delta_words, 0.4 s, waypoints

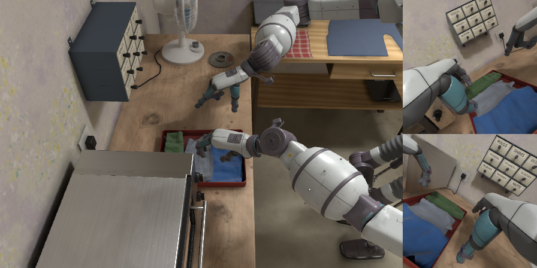R 18 907 964, -29 95 -11, -94 -30 -12, 85, tips 21 -14 152, 22 129 153, 9 54 93. L 6 903 737, -35 91 22, 89 40 -22, 46, tips 21 -25 153, 30 -91 155, 5 -91 154. Base. Camera 1855, -3 74 67, 100 4 0

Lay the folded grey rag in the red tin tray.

R left 6 down 4 near 5 tipaway 1 cw 1 tipright 2 close 17t501512501i500487501m500499500 L right 15 up 2 near 5 tipright 1 open 11t500507500i500493500m500493500
